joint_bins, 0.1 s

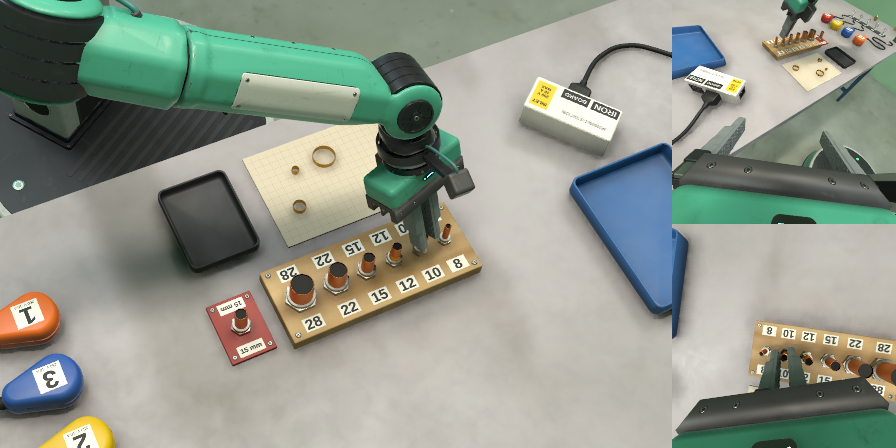R joints -56 143 45 95 -83 58 68, 693 -279 61, 33 -9 -94, -28 -96 -1, 12. L joints 47 30 -25 108 -94 87 -23, 585 99 110, 12 -78 -61, -98 -20 5, 110. Torso joints 512. Camera 859 -941 1190, -20 47 -86, 87 49 7

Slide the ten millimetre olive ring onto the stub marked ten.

127 128 128 128 127 127 128 5 128 128 128 128 128 128 128 255 128
